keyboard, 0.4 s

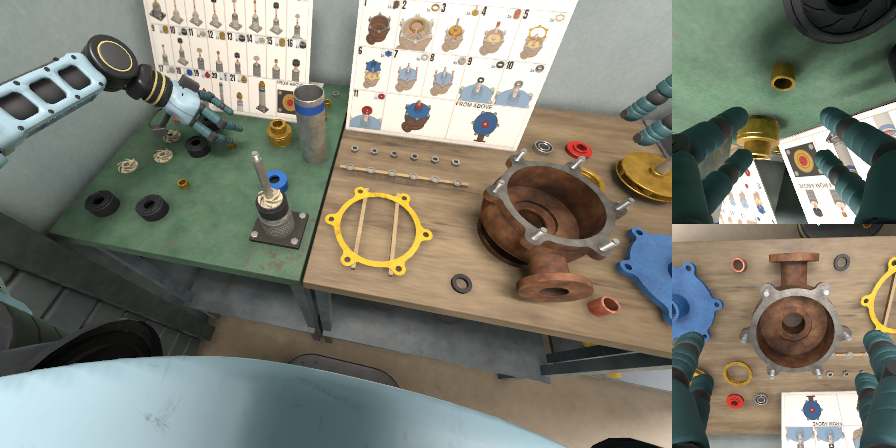R 365 169 210, 0 100 0, -98 0 21, 112, tips 19 -66 131, 19 66 131, -19 66 131, -19 -66 131. L -249 409 523, 57 77 30, -47 1 88, 51, tips 19 34 131, 19 -34 131, -19 -33 131, -19 33 131. Base. Camera 1290, 0 85 53, 100 0 0

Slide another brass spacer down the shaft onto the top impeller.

L> d1 f5 x8 thumb 0 -6 0 index 0 10 0 middle 0 5 0 ring 0 -5 0
